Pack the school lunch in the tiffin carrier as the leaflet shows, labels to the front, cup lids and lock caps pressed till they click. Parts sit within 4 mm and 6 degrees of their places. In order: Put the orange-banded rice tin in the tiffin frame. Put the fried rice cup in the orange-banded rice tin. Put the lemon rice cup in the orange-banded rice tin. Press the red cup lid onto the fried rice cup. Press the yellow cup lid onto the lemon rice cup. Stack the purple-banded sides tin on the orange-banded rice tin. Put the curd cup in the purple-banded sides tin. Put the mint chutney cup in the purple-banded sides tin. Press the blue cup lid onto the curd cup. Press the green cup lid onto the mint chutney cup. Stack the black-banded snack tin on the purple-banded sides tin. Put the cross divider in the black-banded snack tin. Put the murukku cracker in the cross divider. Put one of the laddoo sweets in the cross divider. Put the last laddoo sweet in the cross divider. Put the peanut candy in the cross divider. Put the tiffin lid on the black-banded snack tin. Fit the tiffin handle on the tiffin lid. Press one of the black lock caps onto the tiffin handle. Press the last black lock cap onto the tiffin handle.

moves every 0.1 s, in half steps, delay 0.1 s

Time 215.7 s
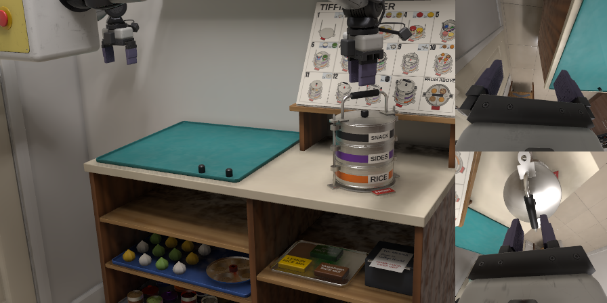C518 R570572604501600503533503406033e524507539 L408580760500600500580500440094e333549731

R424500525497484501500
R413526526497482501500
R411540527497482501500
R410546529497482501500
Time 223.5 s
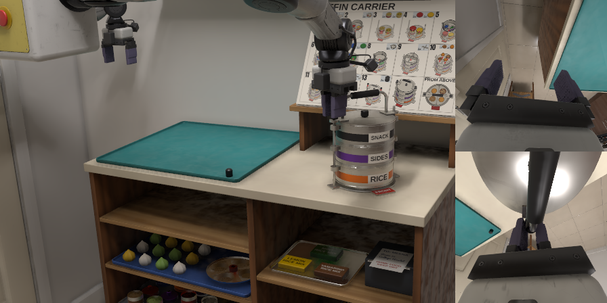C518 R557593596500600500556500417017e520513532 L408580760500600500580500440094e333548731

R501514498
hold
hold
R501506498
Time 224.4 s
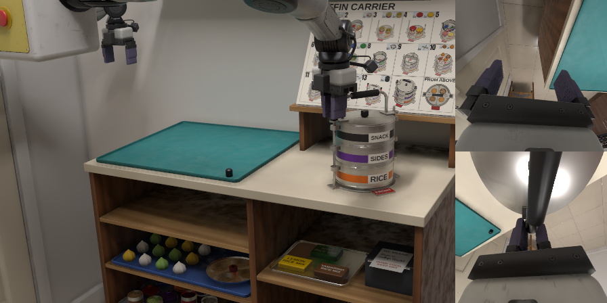C518 R557593596500600500556500417017e520513532 L408580760500600500580500440094e333548731

hold
hold
hold
hold
hold
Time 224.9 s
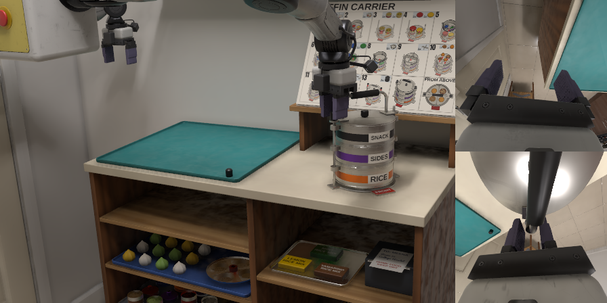C518 R557593596500600500556500417028e520513532 L408580760500600500580500440094e333548731

R500486500
R498460499
R490446505500498500500
R475450513500496500500
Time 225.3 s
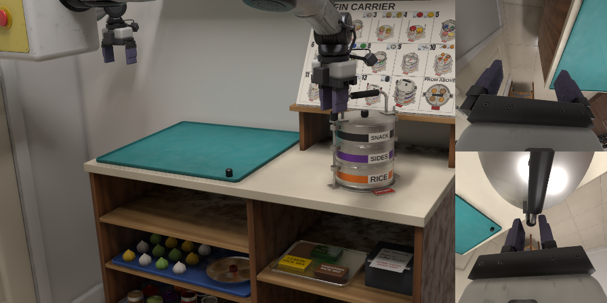C518 R555585597500600500557500418028e519512529 L408580760500600500580500440094e333548731

R453472520500494500505
R434502528500490500500
R422524533499486502500
R416534537499486502500
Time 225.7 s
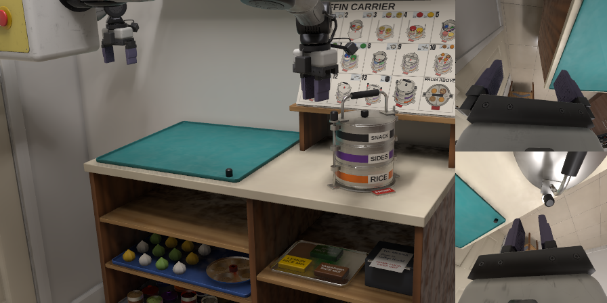C518 R543585602500600500563500422028e519512529 L408580760500600500580500440094e333548731

R416538537500486500500e518502527
R416542537500484500500e522500535
R418544536500486500500e523504546
R419546534500486500500
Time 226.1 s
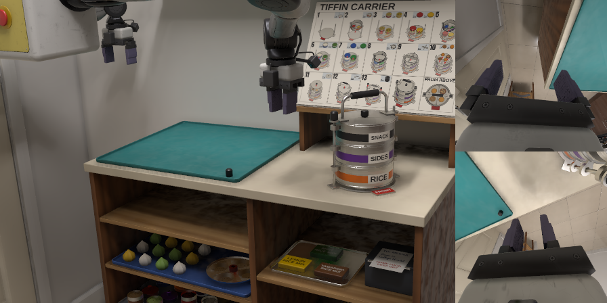C518 R522595611501600500572499430033e523513537 L408580760500600500580500440094e333549731

R419548534501486503500
R419552534501488503500
R423556533500490500500
R426558532500488500500e519530582
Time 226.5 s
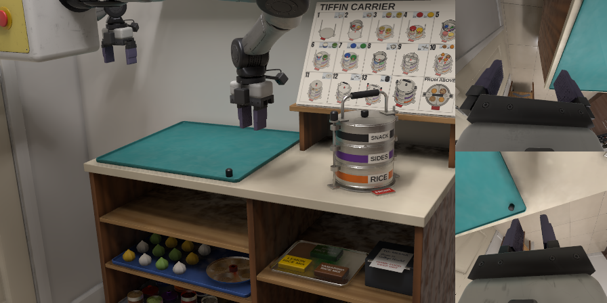C518 R504607619500600500578499437033e528517551 L408580760500600500580500440094e333549731

R434562528500488500500e515532581
R448570523500492500500
R468566514502496501500
R485550506
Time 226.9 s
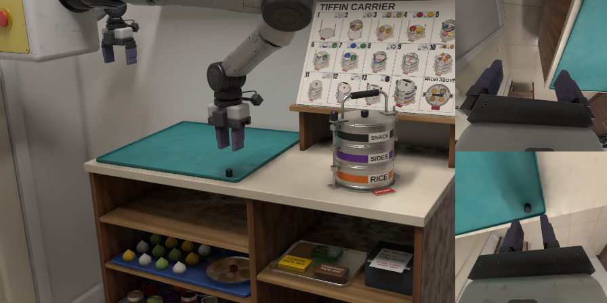C518 R495620623500600500581500442033e530526567 L408580760500600500580500440094e333549731

R498532499500498500500
R500516500
R500506500
hold
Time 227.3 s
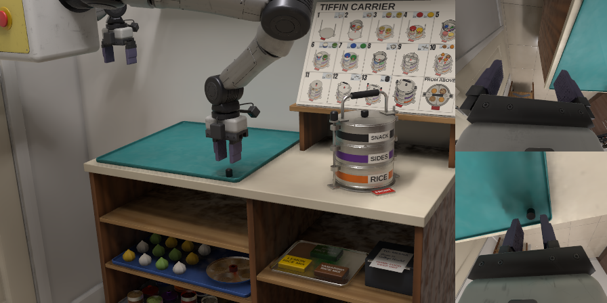C518 R494625623500600500582500442033e529529569 L408580760500600500580500440094e333549731

hold
hold
hold
R500522500
R501542498
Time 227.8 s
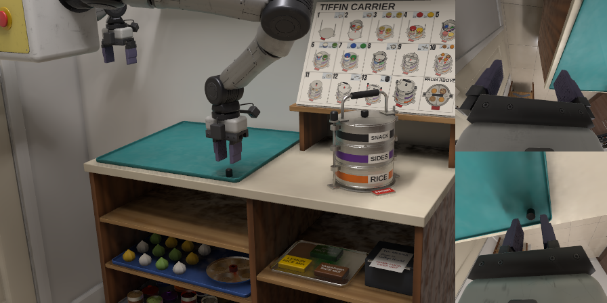C518 R495628623500600500582500442033e529530569 L408580760500600500580500440094e333549731

R500544500
R500532500e499510516
R500516500e499506510
Re499502502
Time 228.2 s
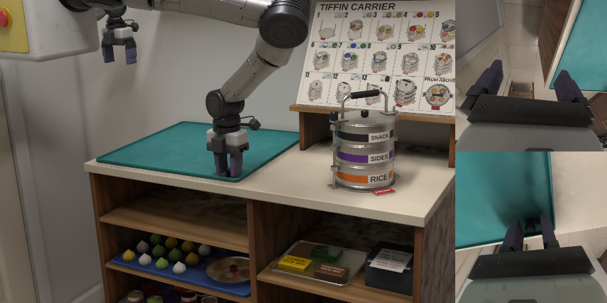C518 R495634623500600500582500442033e529533572 L408580760500600500580500440094e333548731

hold
R501500498500500500467
hold
hold
hold
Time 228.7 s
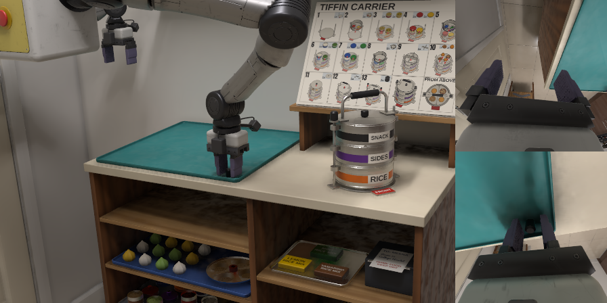C518 R495634623500600500582500442023e528533572 L408580760500600500580500440094e333548731

hold
hold
hold
hold
R504470501
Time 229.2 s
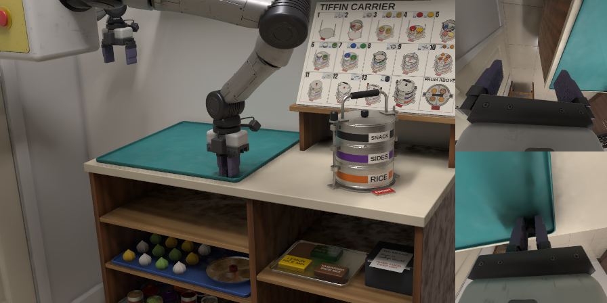C518 R495634623500600500582500442017e528533572 L408580760500600500580500440094e333548731

R512440502500502500500
R537428504500504500500
R559428505500506500500
R577432509499508502500
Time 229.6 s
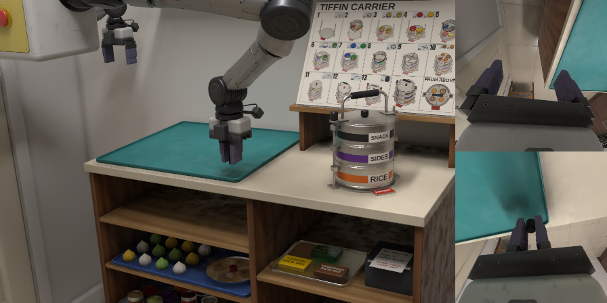C518 R500622623500600500581500441017e530524564 L408580760500600500580500440094e333548731

R585440510499508502500e501456466
R588442508500508500500e499460470
R589442507499508497500
R589444500498508499500
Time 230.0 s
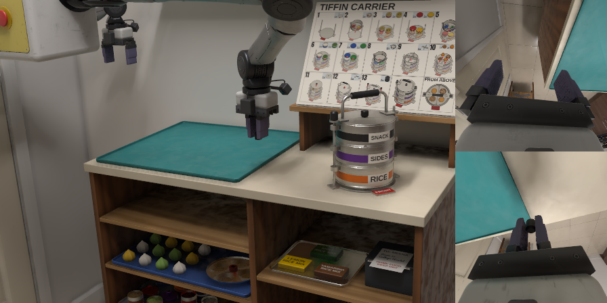C518 R519608625500600500577500436017e529516557 L408580760500600500580500440094e333549731

R590446496500508500500
R591446493500510500500
R590448488500510500500
R592450484501510498500
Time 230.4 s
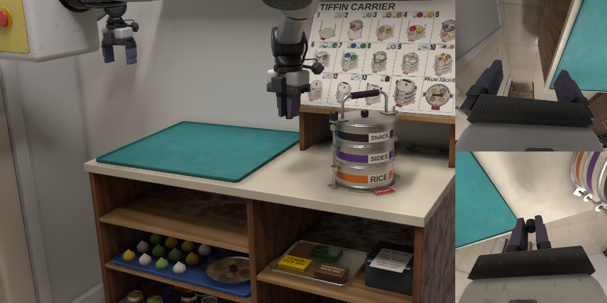C518 R539595624499600500572500431017e528512551 L408580760500600500580500440094e333549731

R592450483501510498500e499486491
R592452478498510499500e499484496
R592452478498510499500e501488504
R591454474500510500500e501490504
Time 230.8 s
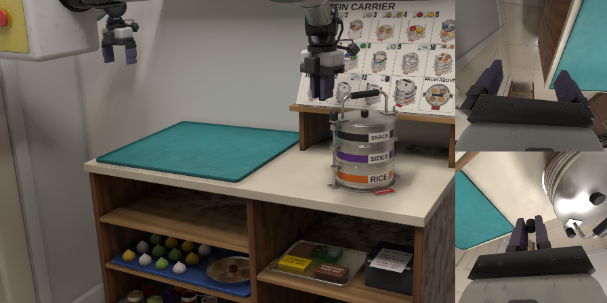C518 R562583619500600500566500425017e528509550 L408580760500600500580500440094e333549731

R592456472501510498500e503492509
R592456472499510497500e504490518
R591460474498510499500e506492527
R584476476500510500500e509498537
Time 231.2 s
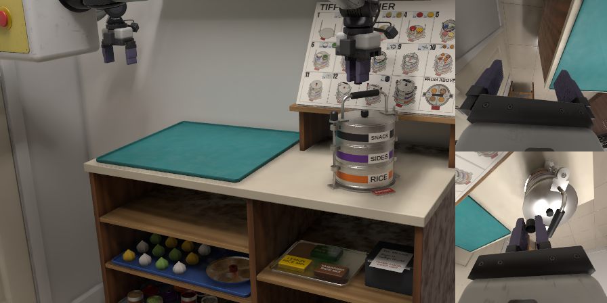C518 R579575614500600500561500421017e529507554 L408580760500600500580500440094e333549731

R573502476501510498500e509502541
R553538482e507518540 Le498500499
R533564490
R514564496
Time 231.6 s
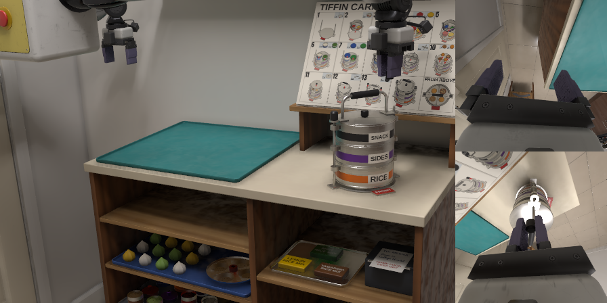C518 R594580609500600500556501417017e531511563 L408580760500600500580500440094e333548731

R503548499
R500528500
R499514502
hold
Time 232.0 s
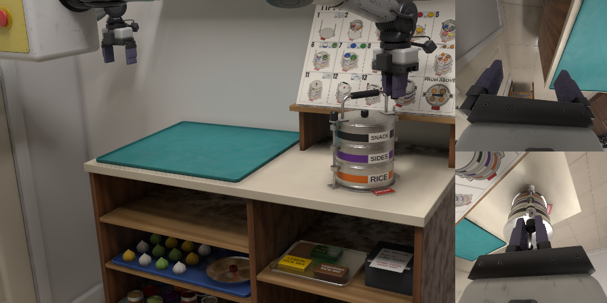C518 R595587609500600500557500417017e531514565 L408580760500600500580500440094e333548731

hold
hold
R500512500
R500524500
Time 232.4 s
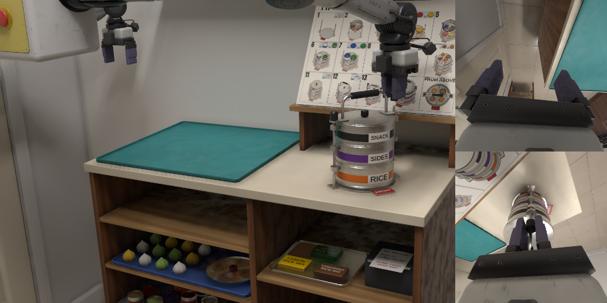C518 R595588609500600500556500417017e531515565 L408580760500600500580500440094e333548731

R500528500
R500522500
R500512500
hold
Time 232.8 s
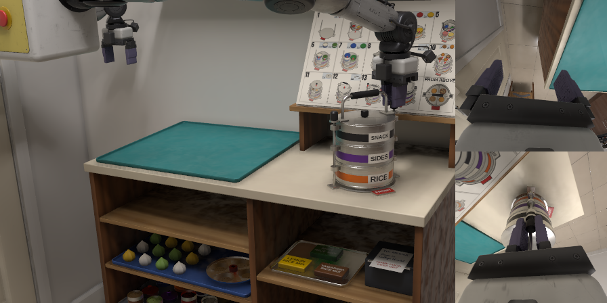C518 R595593609500600500557500418017e531517567 L408580760500600500580500440094e333548731

hold
hold
R500506500
R500512500
R498514499
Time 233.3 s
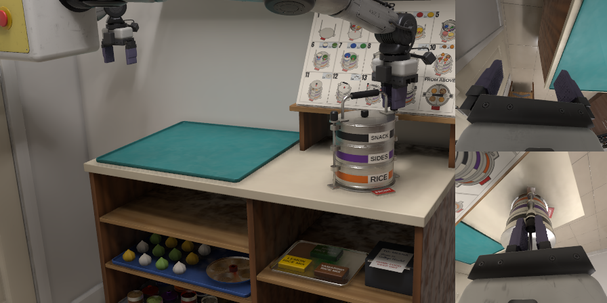C518 R595593609500600500556500417017e531517567 L408580760500600500580500440094e333548731

R499512497
R499514497
R499512497
R499506497
R501502498
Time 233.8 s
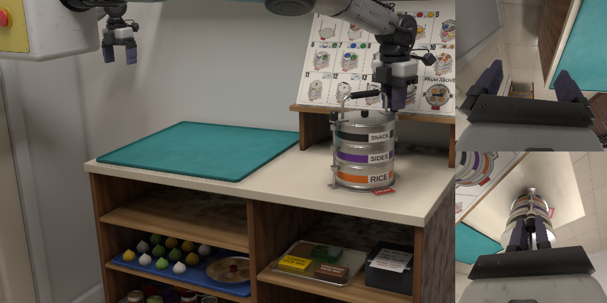C518 R595593609500600501556500417017e531518567 L408580760500600500580500440094e333549731

R500500500
hold
hold
R501500498499500502511
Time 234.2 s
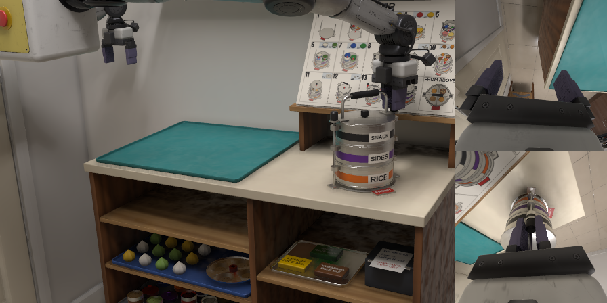C518 R595593609500600500556500417017e531518567 L408580760500600500580500440094e333549731

hold
hold
hold
hold
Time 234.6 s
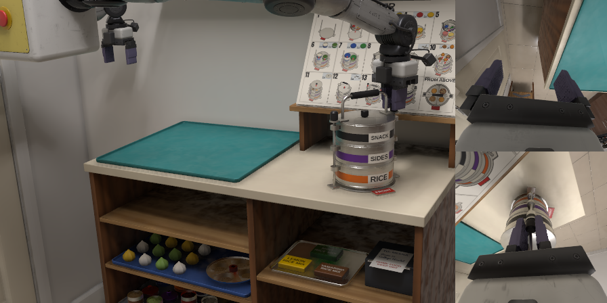C518 R595593609500600500556500417027e531518567 L408580760500600500580500440094e333548731

hold
R499484502
R500454500
R501432490501500498508e499460470
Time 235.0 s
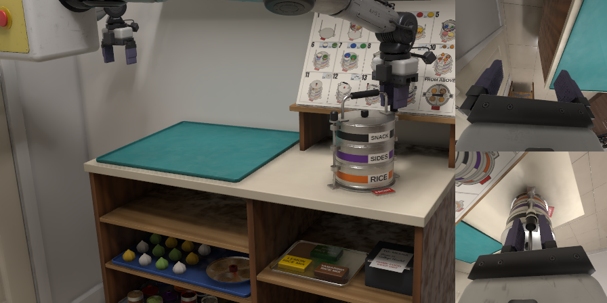C518 R595587609500600500557500418028e531516566 L408580760500600500580500440094e333548731

R502428475
R502442456500500500522
R501464435
R503478417499500502520
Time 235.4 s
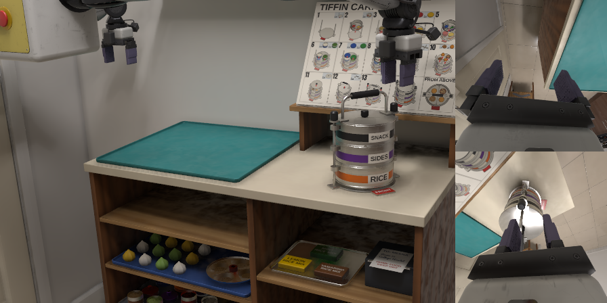C518 R595576597500600500557500418054e529509555 L408580760500600500580500440094e333549731

R504480400
R504482400500500500511
R503484408
R502498431
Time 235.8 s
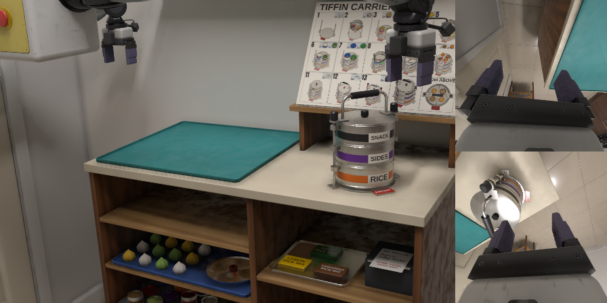C518 R596572577500600500556500417070e525509541 L408580760500600500580500440094e333549731

R503520461
R501526484
R499514496
hold
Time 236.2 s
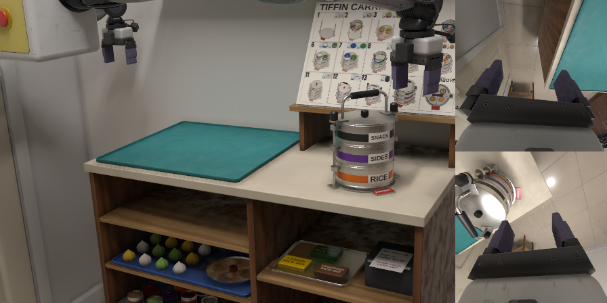C518 R596576573500600500557500417070e524511539 L408580760500600500580500440094e333549731

hold
hold
hold
hold
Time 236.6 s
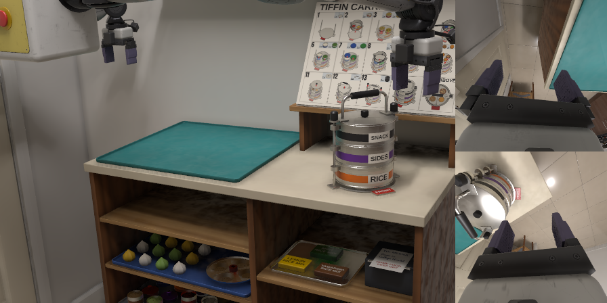C518 R596576573500600500556500417070e524511539 L408580760500600500580500440094e333549731

hold
hold
hold
hold
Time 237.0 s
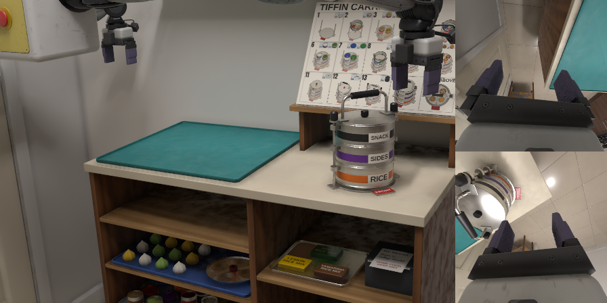C518 R596576573500600500556500417070e524511539 L408580760500600500580500440094e333549731

done
